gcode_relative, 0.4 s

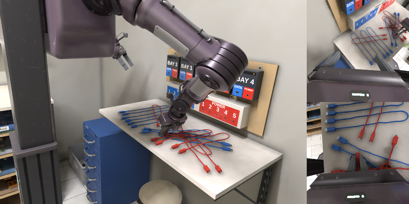R 399 -48 19, 7 57 -82, 99 -13 0, 11. L 450 356 241, 44 -44 -79, -71 -71 0, 110. Base. Camera -198 -737 453, 58 75 -31, 80 -59 5

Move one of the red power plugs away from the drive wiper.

T1 G91 G1 X0.0 Y0.4 Z-0.1 A-0.4 B-0.4 C0.0 S28.1
